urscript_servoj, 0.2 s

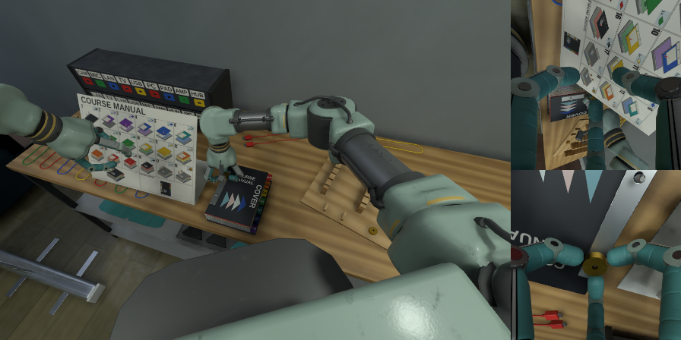R joints 78 10 -98 73 108 -92 40, 539 -12 58, 0 0 -100, 61 80 0, 27, tips 0 -22 132, 18 11 131, -19 11 131. L joints 83 58 -80 105 -115 80 36, 546 255 234, 30 -34 -89, 94 25 23, 40, tips 0 28 147, 24 -14 146, -24 -14 146. Torso joints 421. Base. Head -13 52. Camera 100 -15 649, 60 -14 -79, -23 -97 0
servoj([1.3549, 0.1667, -1.7080, 1.2785, 1.8870, -1.5988, 0.7001]) # right
rq_move(206) # right
set_thumb([0.000, -0.022, 0.132]) # right
set_index([0.018, 0.011, 0.131]) # right
set_middle([-0.019, 0.011, 0.131]) # right
servoj([1.4477, 1.0198, -1.3926, 1.8375, -2.0057, 1.4024, 0.6226]) # left
rq_move(183) # left
set_thumb([0.000, 0.028, 0.147]) # left
set_index([0.024, -0.014, 0.146]) # left
set_middle([-0.024, -0.014, 0.146]) # left
set_torso([0.421])
set_base([0.000, 0.000, 0.0000])
set_head([-0.2281, 0.9086])

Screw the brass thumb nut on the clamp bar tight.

servoj([1.3151, 0.1667, -1.6373, 1.2703, 1.8642, -1.6671, 0.0863]) # right
rq_move(202) # right
set_thumb([0.000, -0.023, 0.133]) # right
set_index([0.020, 0.011, 0.132]) # right
set_middle([-0.020, 0.012, 0.132]) # right
rq_move(182) # left
set_index([0.024, -0.014, 0.147]) # left
set_middle([-0.024, -0.014, 0.147]) # left
set_base([0.000, 0.000, 0.0001])
